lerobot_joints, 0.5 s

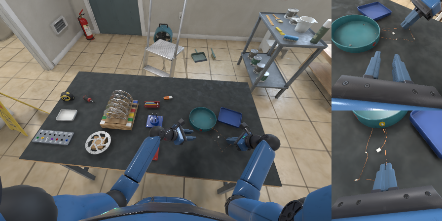R joints 37 4 94 35 -92 101, 477 -353 825, 40 41 -82, 71 -70 0, 2. L joints -26 3 93 47 -58 122, 478 -127 876, 26 -81 -53, -95 -31 0, 30. Torso joints 695. Base. Camera 104 3 1611, 59 2 -81, 4 -100 0
{"right_j1.pos": 36.6, "right_j2.pos": 4.1, "right_j3.pos": 94.2, "right_j4.pos": 34.5, "right_j5.pos": -92.1, "right_j6.pos": 101.4, "right_grip.pos": 2, "left_j1.pos": -25.5, "left_j2.pos": 3.2, "left_j3.pos": 92.6, "left_j4.pos": 46.5, "left_j5.pos": -58.2, "left_j6.pos": 121.8, "left_grip.pos": 32, "t1.pos": 694.6, "forward.pos": 0.0, "left.pos": 0.0, "turn_left.pos": 0.0}

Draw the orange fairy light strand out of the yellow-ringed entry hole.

{"right_j1.pos": 36.6, "right_j2.pos": 4.1, "right_j3.pos": 94.2, "right_j4.pos": 34.5, "right_j5.pos": -92.2, "right_j6.pos": 101.4, "right_grip.pos": 0, "left_j1.pos": -25.6, "left_j2.pos": 3.2, "left_j3.pos": 92.7, "left_j4.pos": 46.5, "left_j5.pos": -58.2, "left_j6.pos": 121.8, "left_grip.pos": 32, "t1.pos": 694.6, "forward.pos": 0.2, "left.pos": 0.2, "turn_left.pos": 0.0}
